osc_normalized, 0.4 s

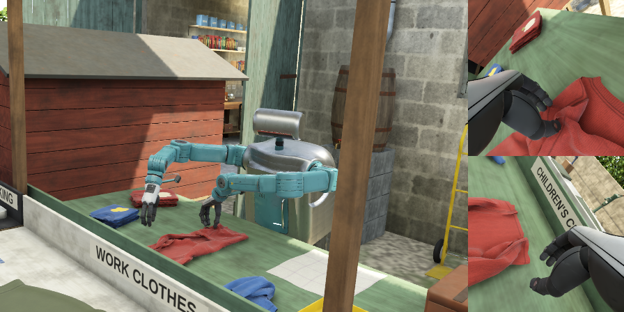R 696 -125 92, 0 0 -100, 81 58 0, 35, tips 15 22 124, 22 72 125, 4 72 125. L 438 -68 44, 0 6 -100, -4 100 6, 28, tips 15 -25 124, 21 -69 125, 4 -69 125. Base. Camera 1670 1305 718, -68 -70 -20, -72 69 6

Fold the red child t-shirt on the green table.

[0.000, 0.000, 0.000, 0.000, 0.000, 0.000, 0.28, 0.000, 0.000, 0.000, 0.000, 0.000, 0.000, 0.000, 0.000, 0.000, 0.021, 0.012, 0.157, -0.053, 0.005, -0.001, 0.38, 0.000, 0.000, 0.000, 0.000, -0.008, 0.000, 0.000, -0.008, 0.000, 0.000, 0.000, 0.000]
